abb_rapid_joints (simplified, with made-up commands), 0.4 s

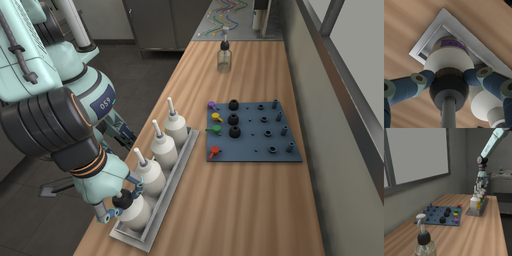R joints 43 43 89 3 45 -139, 408 -386 151, -1 -1 -100, -8 100 -1, 36, tips 0 -25 147, 24 14 147, -22 13 146. Torso joints 318. Base. Camera 642 -504 556, -23 64 -73, 97 23 -10
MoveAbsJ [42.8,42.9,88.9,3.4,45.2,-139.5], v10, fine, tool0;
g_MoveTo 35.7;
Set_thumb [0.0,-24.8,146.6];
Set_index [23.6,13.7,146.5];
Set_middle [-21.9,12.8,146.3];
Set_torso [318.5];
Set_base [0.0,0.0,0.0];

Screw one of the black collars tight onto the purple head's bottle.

MoveAbsJ [42.7,43.0,88.5,3.5,45.8,-106.1], v10, fine, tool0;
g_MoveTo 21.0;
Set_thumb [0.0,-9.9,140.2];
Set_index [4.5,2.4,138.1];
Set_middle [-4.1,2.2,137.8];
